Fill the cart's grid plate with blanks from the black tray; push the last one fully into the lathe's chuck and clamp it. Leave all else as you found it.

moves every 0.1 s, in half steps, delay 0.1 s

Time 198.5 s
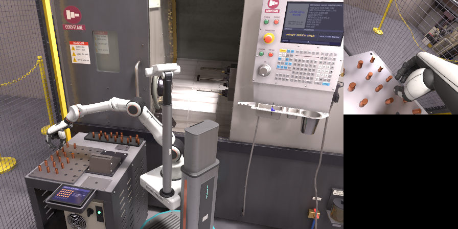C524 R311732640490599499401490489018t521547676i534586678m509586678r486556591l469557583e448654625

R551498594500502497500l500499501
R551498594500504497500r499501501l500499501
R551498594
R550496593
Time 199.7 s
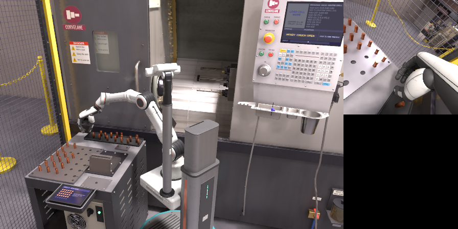C524 R342732703490600501401490495018t521547676i534586678m509586678r486557593l469556584e461651646

R535500566
R525502546500502500500
R516504528
R508502511
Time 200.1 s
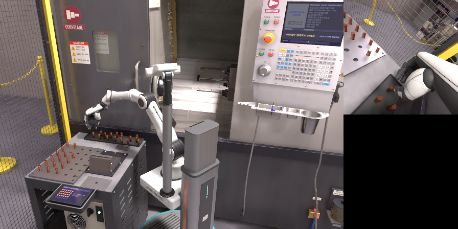C524 R349733716490600500401490496018t521547676i534586678m509586678r486557593l469556584e462654652

R504498502502500499500
hold
hold
hold
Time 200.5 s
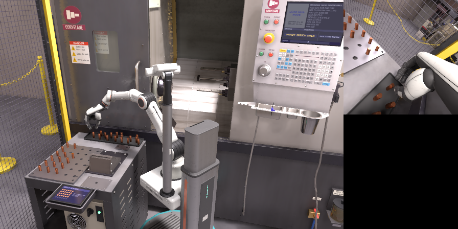C524 R349733717491600501401491496018t521547676i534586678m509586678r486557593l469556584e462655653

hold
R502498499
R500498497
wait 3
R503510498
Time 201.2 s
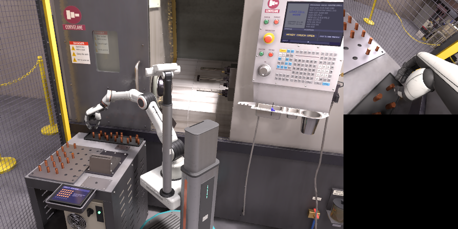C524 R349733717491600501401491496018t521547676i534586678m509586678r486557593l469556584e462655653

R504522495
R504532492
R504536492501500502500
R504536495
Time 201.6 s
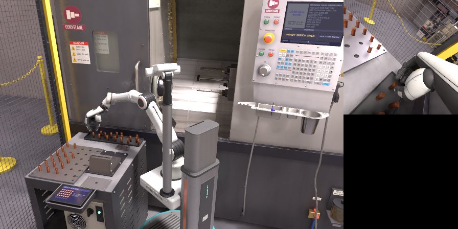C524 R349738716491600501401491496018t521547676i534586678m509586678r486557593l469556584e462655653

R502526499t500502500i500497500m500498500
R503516500t500504500i500494500m500495500
R502508499
Rt500504500i500494500m500495500
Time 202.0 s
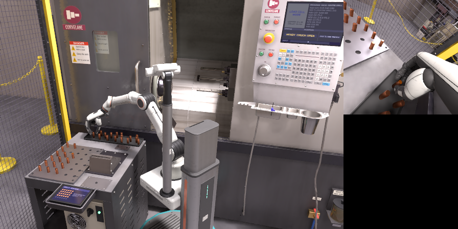C524 R349744715490600501401490496012t521549676i534582678m509583678r486557593l469556584e461655653

Rt500504500i500494500m500495500
Rt500499500i500498500m500499500
Rt500505498i499498498m500498498r500500499l501500499
Rt501511496i498496497m500496497r500500496l501501496
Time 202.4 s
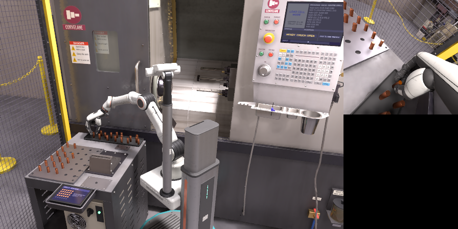C524 R349744715490600501401490496008t521550677i534578679m509580678r486557593l469556584e461656653

R503496500t502515495i498494497m499494497
R503482500r500500496l501501496
R502464499r500500496l501501497
R501444494i499493498r500501496l501501497
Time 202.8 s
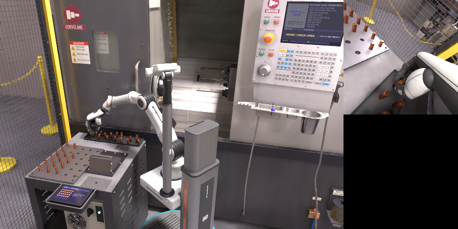C524 R349742715490600501401490496005t522553676i534579678m508579677r486557589l470557580e461655653

R497432490t501512497r500501496l500501497
R490436473500502497500r500501496l500501497
R481454454499502496500
R468474431500502493500r500501496l500501497
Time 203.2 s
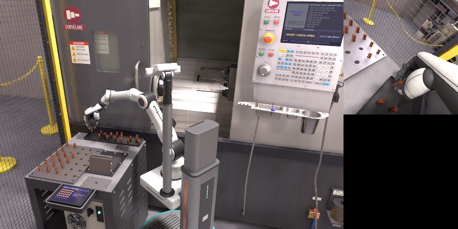C524 R347730711491600501400491497004t522553676i534578678m508579677r486558584l469558576e463652650

R462490416500504493500
R458498404500504493500
R458498404500504493500r499502498l500500499
R459496408501504492500
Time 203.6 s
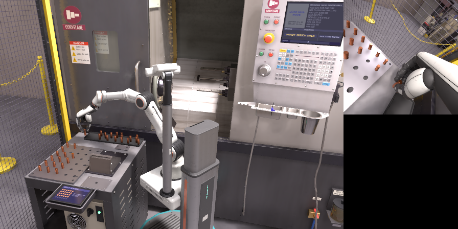C524 R339728693497600501400497500004t522553676i534578678m508579677r486559581l469559573e460650643

R457500407500504493500
R456500405500504493500
R457498407501502494500
R460502410501502494500
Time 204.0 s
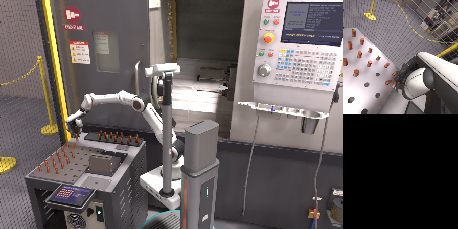C524 R329728672503600501400503503004t522553676i534578678m508579677r485560579l469559572e455651636

R467510422499504496500
R476528445499502496500
R485542464
R494546482
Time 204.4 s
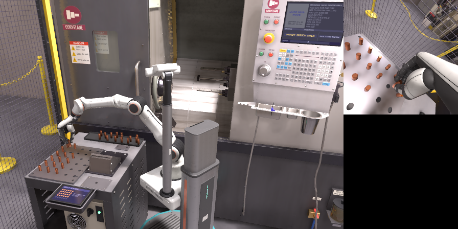C524 R323733657508600501400508505004t522553676i534578678m508579677r485560579l469559572e450654630

R501534494
R503516500
hold
hold
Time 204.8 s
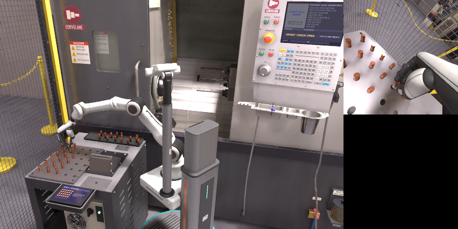C524 R322740656507600500400507504004t522553676i534578678m508579677r485560579l469559572e448655630

hold
hold
R504496499500502500500
R506496501
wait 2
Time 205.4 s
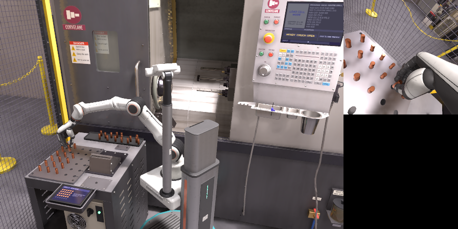C524 R322739656507600500400507505004t522553676i534578678m508579677r485560579l469559572e448655629

hold
R504504499
R505508496499500498500
R503508498
R501506502
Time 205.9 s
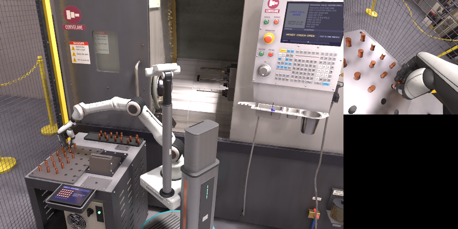C524 R322741656508600500400508505004t522553676i534578678m508579677r485560579l469559572e448655630

R500506503
R500504500
R503504498500498507500
R510504497502498516500
